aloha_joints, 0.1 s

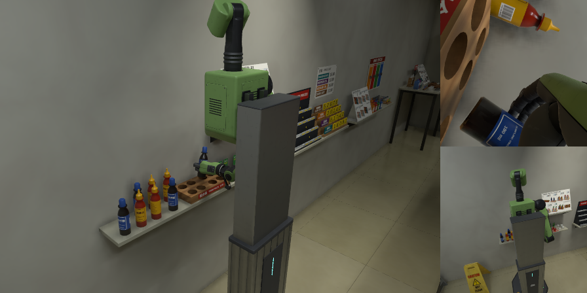R joints -21 11 90 19 -64, 446 -255 131, 82 -53 -20, 56 81 18, 41, tips 16 19 124, 24 75 126, 6 75 125, -10 43 56. Torso joints 896. Base. Camera -657 862 844, 62 -70 -36, -75 -66 2
[-0.375, 0.190, 1.565, 0.335, -1.125, 0.43, 0.016, 0.019, 0.124, 0.024, 0.075, 0.126, 0.006, 0.075, 0.125, -0.010, 0.043, 0.056, 0.896, 0.000, 0.000, 0.000]

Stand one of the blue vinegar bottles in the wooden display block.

[-0.312, 0.196, 1.435, 0.453, -1.275, 0.27, 0.016, 0.042, 0.118, 0.023, 0.063, 0.124, 0.005, 0.063, 0.122, -0.010, 0.044, 0.056, 0.896, 0.000, 0.000, -0.001]
